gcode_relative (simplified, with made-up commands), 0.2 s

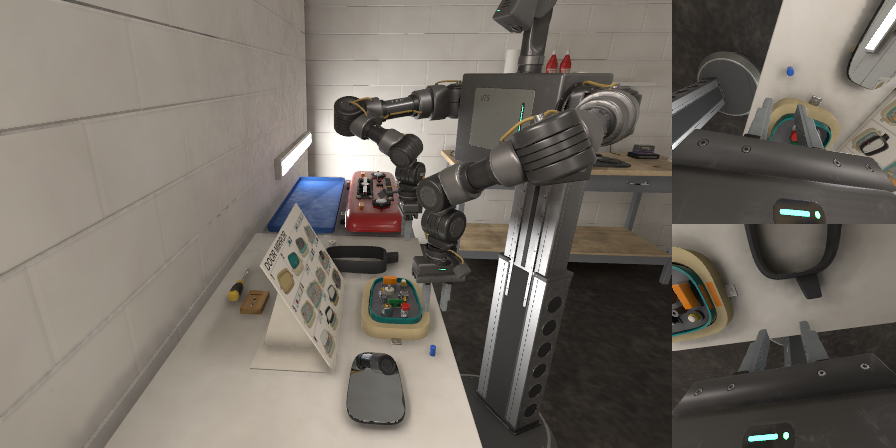R 307 -156 136, 0 0 -100, -38 -93 0, 43. L 457 216 117, 0 0 -100, 95 -30 0, 32. Base. Camera 980 870 625, -36 -87 -35, -92 38 0

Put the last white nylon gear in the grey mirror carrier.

T1 G91 G1 X19.6 Y-44.2 Z-12.0 A0.0 B0.0 C-13.6 S43.2
T2 G91 G1 X8.1 Y14.6 Z-32.4 A0.0 B0.1 C13.8 S31.7
